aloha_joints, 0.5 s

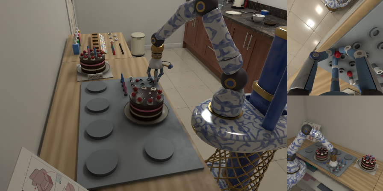R joints 48 27 -7 109 5 44 -74, 318 -349 29, 0 1 -100, 96 27 1, 18, tips 0 -9 147, 18 10 147, -18 10 147. Torso joints 494. Base. Camera 631 716 645, -19 -82 -55, -98 21 2
[0.834, 0.471, -0.128, 1.909, 0.093, 0.770, -1.287, 0.12, 0.000, -0.009, 0.147, 0.018, 0.010, 0.147, -0.018, 0.010, 0.147, 0.494, 0.000, 0.000, 0.000]

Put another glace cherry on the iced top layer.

[0.777, 0.359, -0.130, 1.935, 0.070, 0.852, -1.217, 0.00, 0.000, -0.005, 0.144, 0.008, 0.005, 0.143, -0.009, 0.005, 0.143, 0.494, 0.000, 0.000, 0.000]
